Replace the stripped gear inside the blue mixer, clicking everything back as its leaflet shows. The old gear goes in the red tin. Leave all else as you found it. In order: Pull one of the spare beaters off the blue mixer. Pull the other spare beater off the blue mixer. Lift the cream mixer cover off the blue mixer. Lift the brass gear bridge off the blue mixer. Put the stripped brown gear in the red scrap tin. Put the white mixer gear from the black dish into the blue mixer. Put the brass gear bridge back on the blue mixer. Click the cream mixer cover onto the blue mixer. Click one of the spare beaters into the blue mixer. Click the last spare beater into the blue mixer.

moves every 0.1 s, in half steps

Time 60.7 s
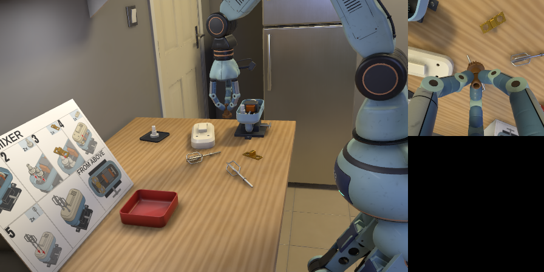C522 R513598540501600501473501404008t500488646i510506647m490506647e575481507

R437500413
R437500413
R435502413
R435500415
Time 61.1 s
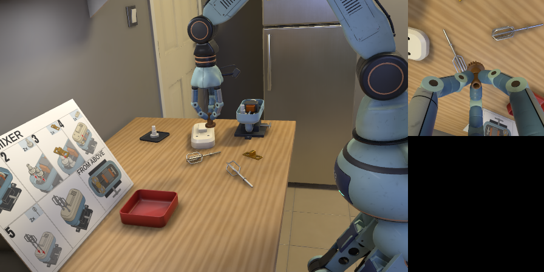C522 R499598520501600501473501404008t500488646i510506647m490506647e569484502

R437500415
R437504415
R437508413
R437512413
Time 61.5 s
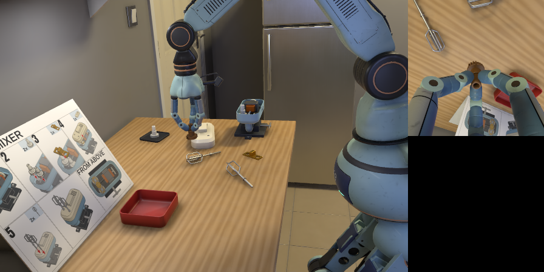C522 R486599501501600501473501404008t500488646i510506647m490506647e561488497

R437518415
R438524417i488494493m511494494
R438530419
R440534419
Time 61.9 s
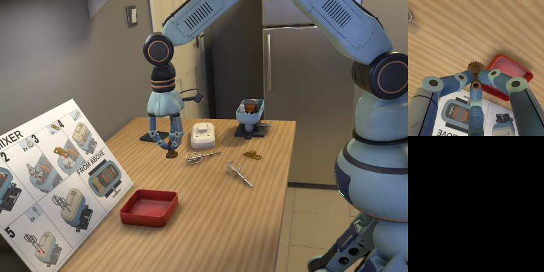C522 R472605482501600501473501404008t500488646i510506647m489506647e549497490

R440540419
R442542422
R444542424
R449538431
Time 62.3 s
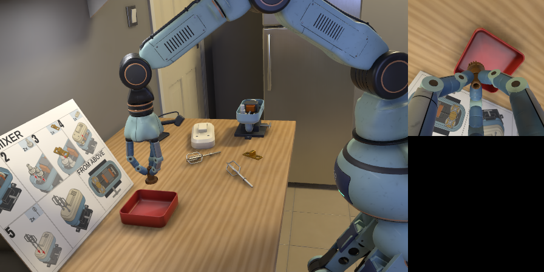C522 R460614464501600500473501404008t500488646i510506647m489506647e538511481

R459532446
R471522464
R486510482
hold
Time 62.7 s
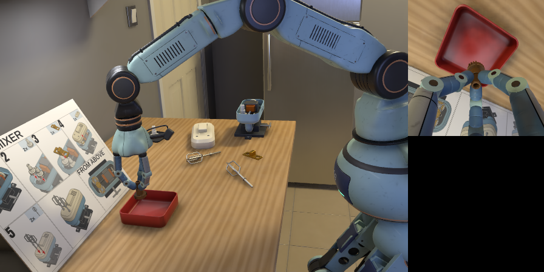C522 R455618457501600500473500404008t500488646i510506647m489506647e533520477

hold
hold
R508516503500500502500
R515534506500502502500
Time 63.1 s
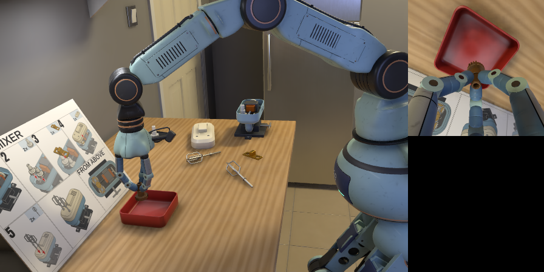C522 R457620458500600500473500404008t500488646i510506647m489506647e533519477

R513544506
R506546503
R500542500
R500532500t500506497i491496495m509496495
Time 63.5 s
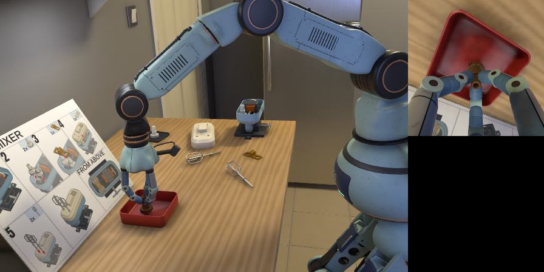C522 R458629458500600500473500404008t500488646i510506647m489506647e532522477

R500514500t500502499i497499498m503499498
Rt500499500i501500500m499500500
Rt500497500i503501500m497501500
Rt500495500i504502500m496502500
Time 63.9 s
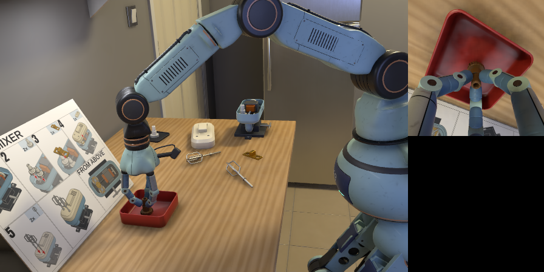C522 R458630458499600500473500404013t500486646i512507647m487507647e531523477

Rt500488500i510506500m490506500
Rt500491500i508505500m492505500
hold
Rt500499500
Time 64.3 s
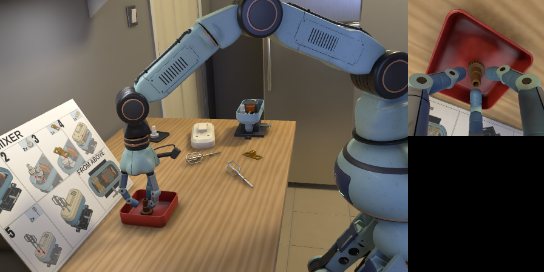C522 R458630458499600500473500404031t500476646i520512647m480512647e531523477

hold
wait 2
R500476500
R500452502
R500444512
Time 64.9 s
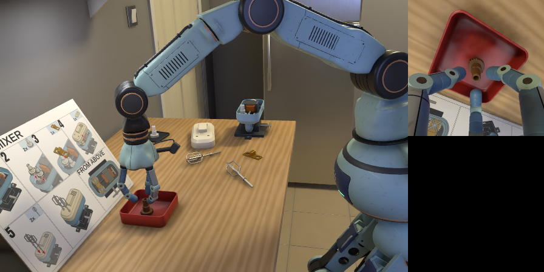C522 R458625459499600500473500404032t500476646i521512647m479512647e533520477

R500450528502500500500
R499464556504500503500
R497478582503500504500
R497488598503500506500
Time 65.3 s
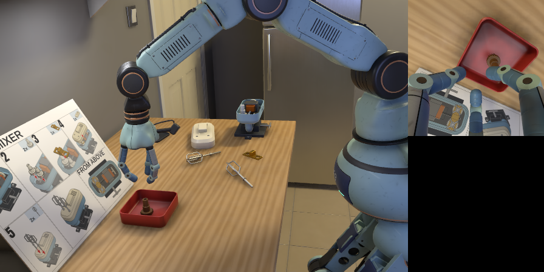C522 R457617470497600502473501404032t500476646i521512647m479512647e536514483

R497490600503500506500
R496496602503500504500
R496500602505500505500
R496504602505500507500
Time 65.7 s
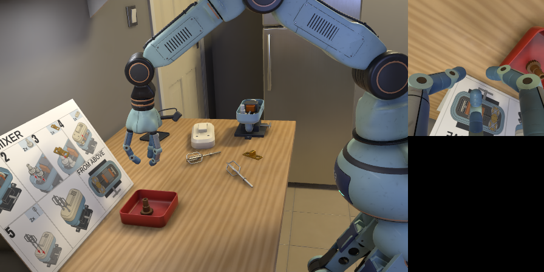C522 R456616493493600504473502404032t500476646i521512647m479512647e537511492

R498504603505500507500
R498504605505500507500
R496504604505500507500
R496504602503500506500
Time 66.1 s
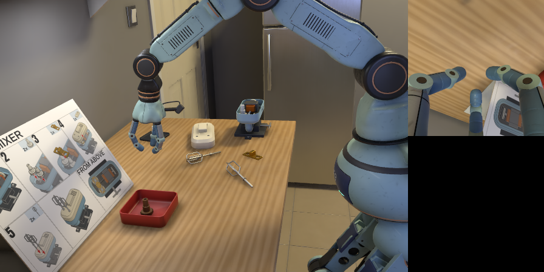C522 R455617516488599507473503404032t500476646i521512647m479512647e538511502

R496504602503500506500
R496504604505500507500
R496504602505500507500
R496502602505500505500
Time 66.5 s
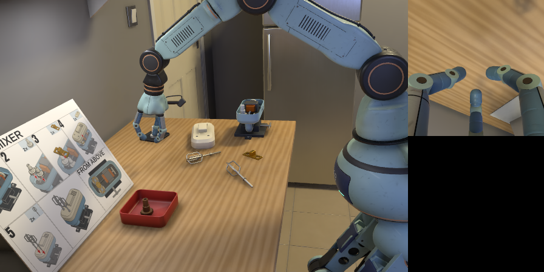C522 R453618536483598509473504404032t500476646i521512647m479512647e538514512

R496504604505500505500
R496504604505500507500
R496504602505500507500
R496502602505502507500
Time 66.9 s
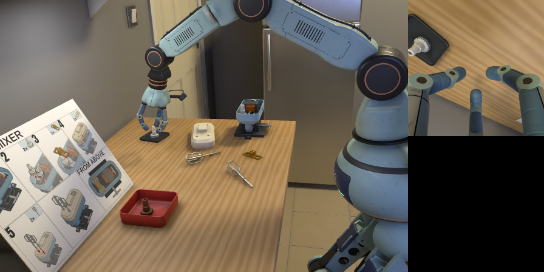C522 R452619562479597512473506404032t500476646i521512647m479512647e537520523

R496504602503502506500
R497504598503500506500
R498504591505500507500
R499502570503500506500
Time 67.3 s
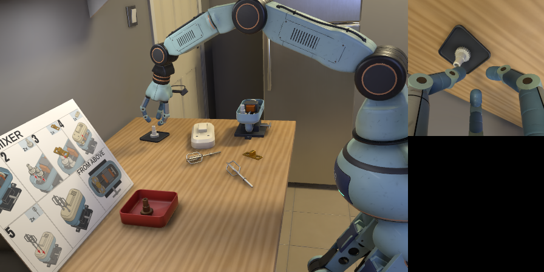C522 R451619584475596514472507404032t500476646i521512647m479512647e537529533

R498502548503500504500
R497500524
R499500508
hold
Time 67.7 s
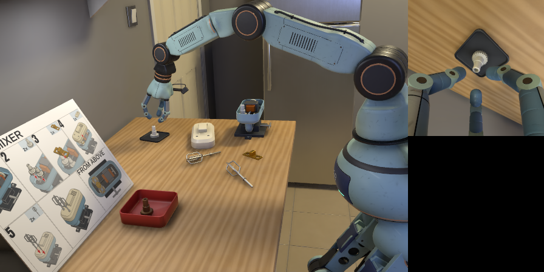C522 R450620591473595516472508404032t500476646i521512647m479512647e537532537

hold
R494516499
R486532500
R483540504
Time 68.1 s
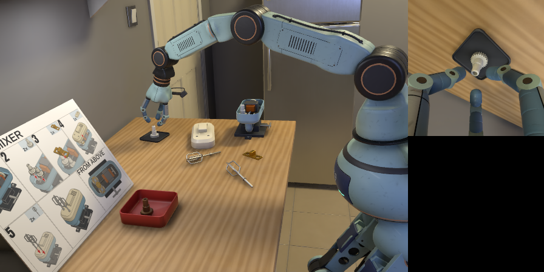C522 R449624591473595516472508404032t500476646i521512647m479512647e536536537

R487536504t500505500i495497500m505497500
R491532505
R493526505t500505500
R496516503t500505500i495497500m505497500
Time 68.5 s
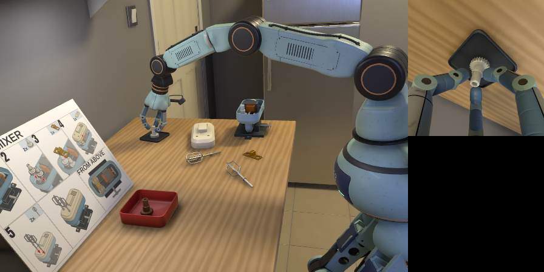C522 R447631592473595516472508404022t500481646i516509647m483509647e534543538

Rt500504500i495497500m505497500
Rt500505500i495497500m505497500
Rt500505500i495497499m505497499
Rt500505500i495497500m505497500
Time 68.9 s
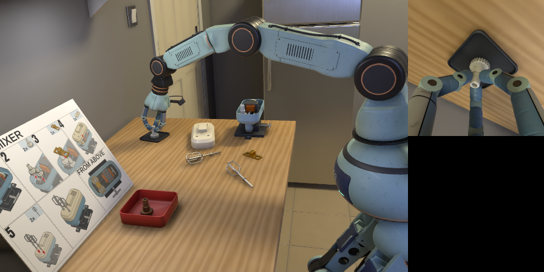C522 R447631592473595516472508404011t500486647i512507647m488507647e534544538

Rt500501500i498499499m502499499
Rt500504497i494496496m506496496
Rt500507495i490494493m511494493
Rt500509495i489493493m511494493
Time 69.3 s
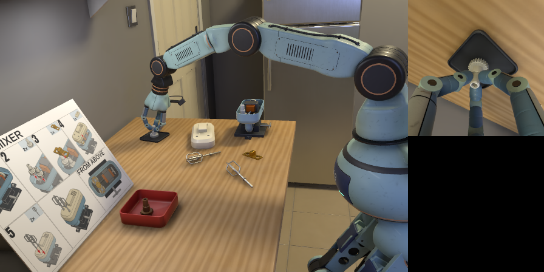C522 R447631592473595516472508404009t500487646i511506646m490506646e534544538

Rt500508496
R500496500m510494495
R500476500
R504454499
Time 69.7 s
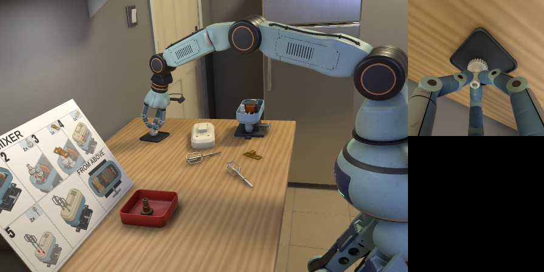C522 R447627592473595516472508404008t500487646i510506646m490506646e535543538

R523448497498500498500
R545454492
R568458489498500498500
R585458485497500496500
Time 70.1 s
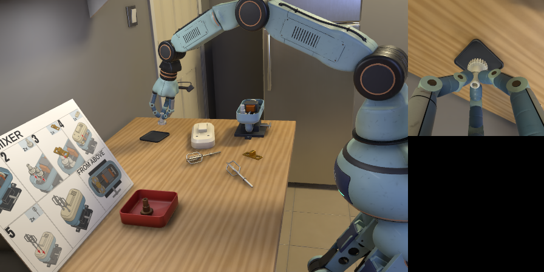C522 R458617590474595515472507404008t500487646i510506646m490506646e540526536

R591460484497500494500
R593460484497500494500
R595460484497500494500
R593462486497500494500
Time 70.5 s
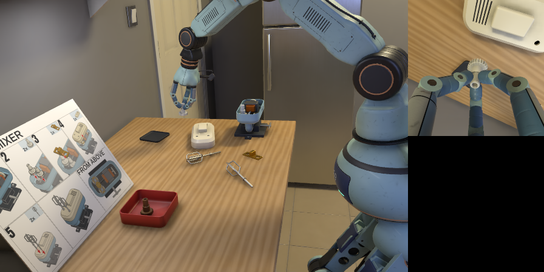C522 R479608587477596513472507404008t500487646i510506646m490506646e552507532

R593462486497500494500
R593460486495500493500
R593462484
R593466484497498494500
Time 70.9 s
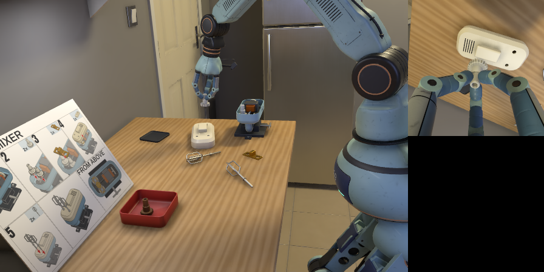C522 R500600584480597511472505404008t500487646i510506646m490506646e564493526

R595474484497500494500
R599484485495500493500
R599500485495500493500
R599514485497500494500
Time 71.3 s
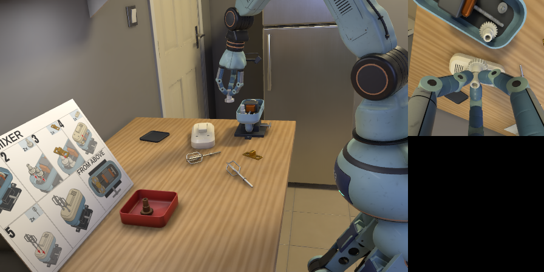C522 R522597581484598509472504404008t500487646i510506646m490506646e576485521

R593522486497500494500
R584526487497500494500
R566522491
R545514494
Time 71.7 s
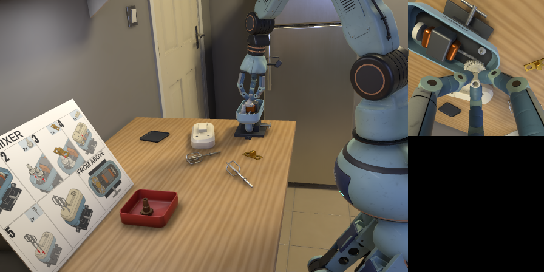C522 R537602578486599508472504404008t500487646i510506646m490506646e582481519

R521508497498500498500
R506504499t500506497i492494495m507495496
hold
R500500500500500498500
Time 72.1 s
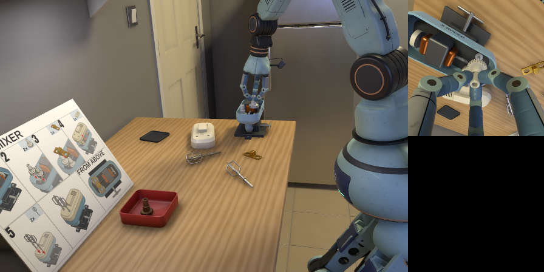C522 R540603578487599507472503404008t500487646i511505646m490505646e582481519

Rt500507497
hold
R498502500
R498512500503500496500
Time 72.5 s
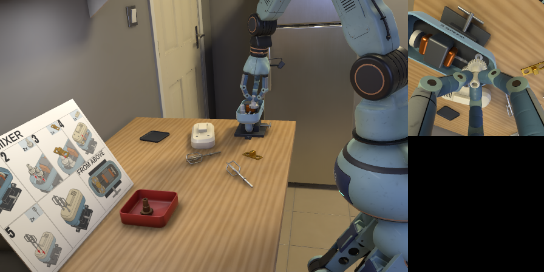C522 R540603578488599507473504404008t500487646i511505646m490505646e582481519

R498522500503500492500
R498528500503500494500
R500530502
R502528500
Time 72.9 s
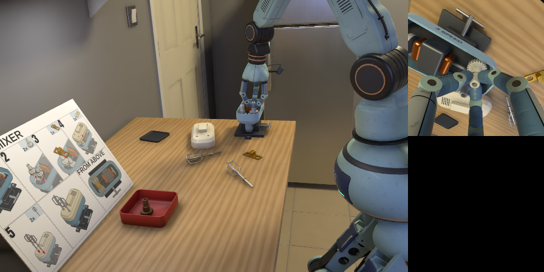C522 R540609578491599509473506404008t500487646i511505646m490505646e579483522

R500522500
R500512500
R500504500
hold
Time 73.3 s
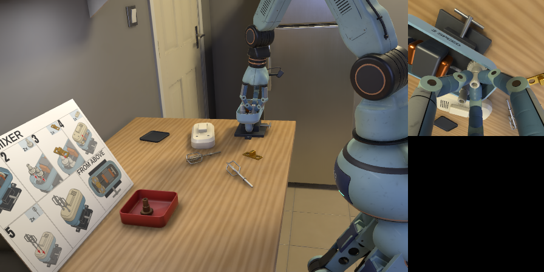C522 R540612578491599509473506404008t500487646i511505646m490505646e578484523

hold
Rt500504498i496497498m504497498
Rt500501500i499500500m501500500
Rt500498500i502501500m498501500
Rt500496500i504502500m496502500
Rt500491500i509505500m491505500
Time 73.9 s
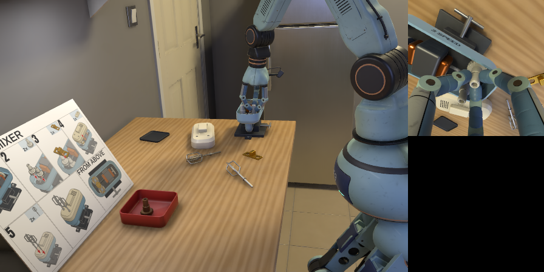C522 R540612578491599509473506404013t500484646i512506646m488506646e578484523

Rt500491500i508505500m491505500
Rt500495500m494504500
Rt500499500i502502500
hold
hold
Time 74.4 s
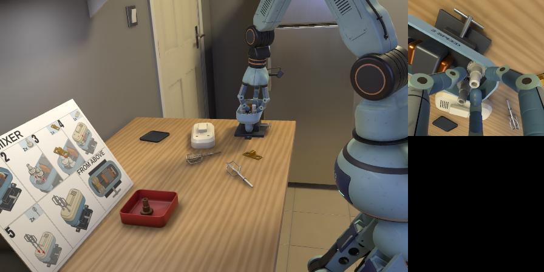C522 R540612578491599509473506404030t500477646i520511646m480511646e578484523

R500474498
R497452492496500497500t500498500i502501500m498501500
R492450467491500491500
R483462443484500484500m498501500
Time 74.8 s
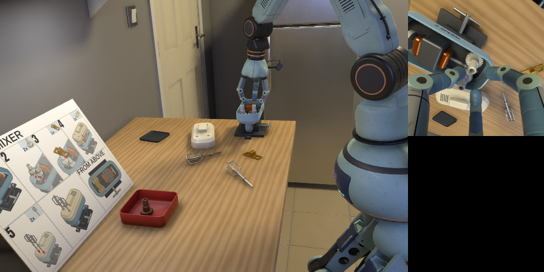C522 R539604575494600506473504404033t500475646i521512646m479512646e580482518

R476476420477500479500
R474490408473500474500
R474510410471500474500
R475528418469500474500
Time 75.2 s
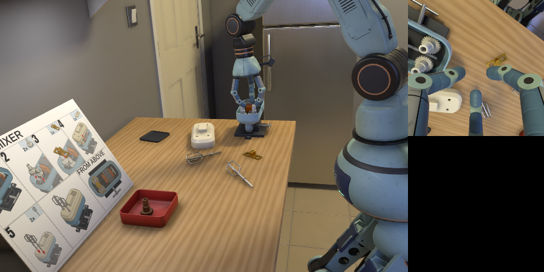C522 R536601558509599491473494404034t500475646i522512646m478512646e576483516

R479554435469500474500
R483578449471500474500
R485592460471500476500
R488590468475500478500
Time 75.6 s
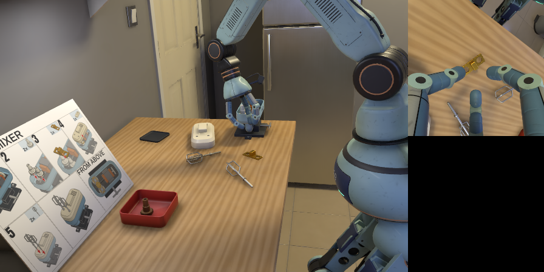C522 R532616543531590468470478407034t500475646i522512646m478512646e559496525

R491572477480500483500
R496550485485502488500
R499526492
R501508496498500500500
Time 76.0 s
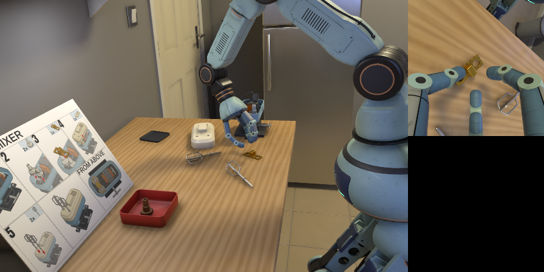C522 R531628539540582459466471410034t500475646i522512646m478512646e550508530

hold
hold
R505514493
R512530485t500505500i496498500m504498500
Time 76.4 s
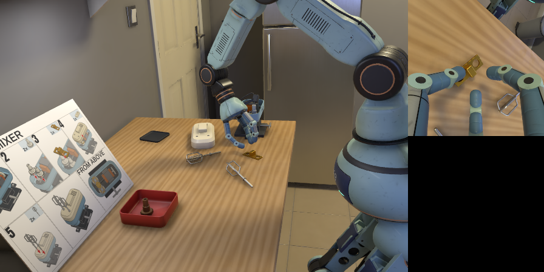C522 R531628539539582459467471410034t500475646i522512646m478512646e549508530

R514534484
R514526488i496498500m504498500
R509514493t500505500i496498500m504498500
R502506498t500499500i496498500m504498500
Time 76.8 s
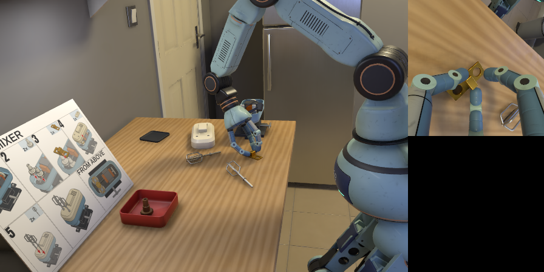C522 R534635535539582459467471410024t500480646i517510646m482510646e548510531

Rt500502499i497498499m503498499
R500500500500500498500
Rt500504499i498499499m502498499
hold
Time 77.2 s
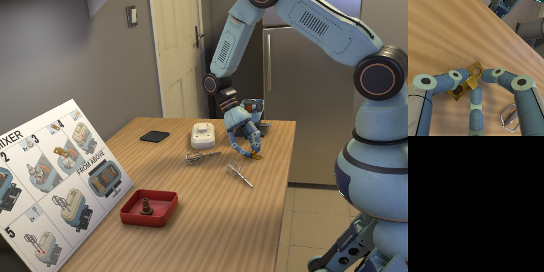C522 R534635535540582459466471410021t500480646i514508646m484510646e548511531

hold
hold
R500476502m502497499
R501450506500498500500
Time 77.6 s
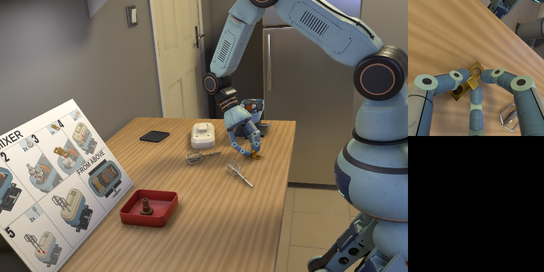C522 R534633536540582459466471410020t500482646i513508645m484510647e548509530

R503432523500490500500
R503424541500482500500
R501420553500476500500
R502420557500474498500
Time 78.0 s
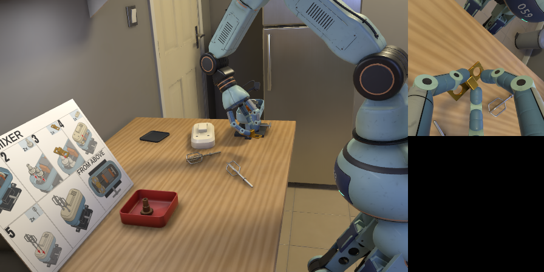C522 R535617544544582464478471407020t500481646i513508645m483510647e554502528

R502422561500474498500
R504428563500474498500
R504444575500472498500
R503466585500472498500
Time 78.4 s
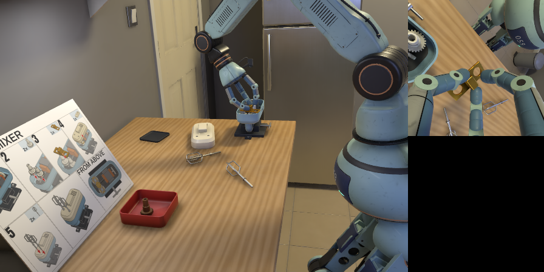C522 R535602556550582473494472404020t500481646i513508645m483510647e558499529

R502490589500474498500
R504506587500476500500
R503510567500482500500
R502508545500488498500
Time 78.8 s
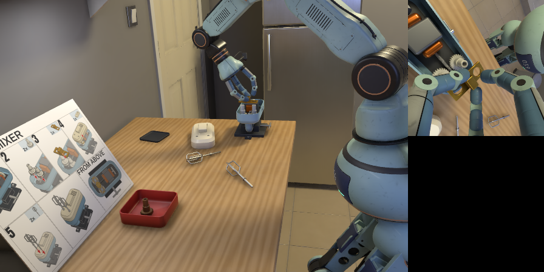C522 R536601577554582482513471405020t500481646i513508645m483510647e556505536

R501506522502492500500
R501502506502496500500
hold
hold
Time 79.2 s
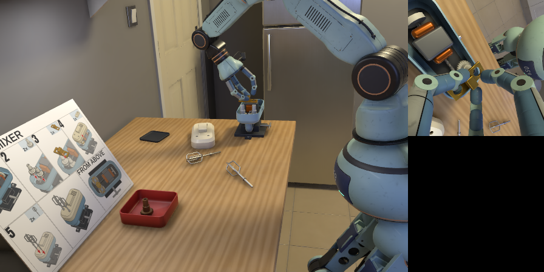C522 R536601580555582485516471406020t500481646i513508645m483510647e556506537

R498512500498502500500
R498522500496502501500
R500524502
R500522502
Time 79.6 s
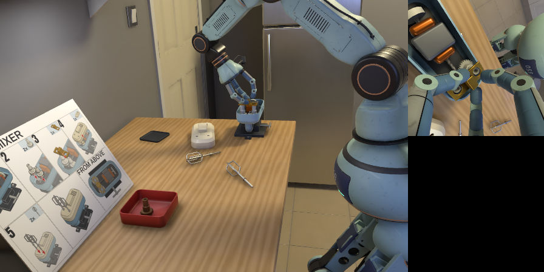C522 R536605580555582483516470406020t500481646i513508645m483510647e555508538

R500522500500502500500
R500522500
R500514500
hold
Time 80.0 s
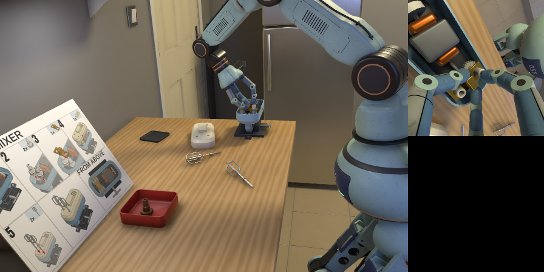C522 R536609580555582482515470406020t500481646i513508645m483510647e554510539

hold
hold
hold
Rt500501500m501498499
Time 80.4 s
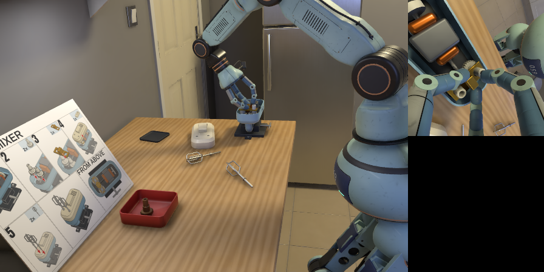C522 R536609580555582482515470406020t500481646i513508645m483510647e554510539

Rm500499500
Rt500499500i501501500m499501500
Rt500496500i503502500m497502500
Rt500495500i505503500m496503500
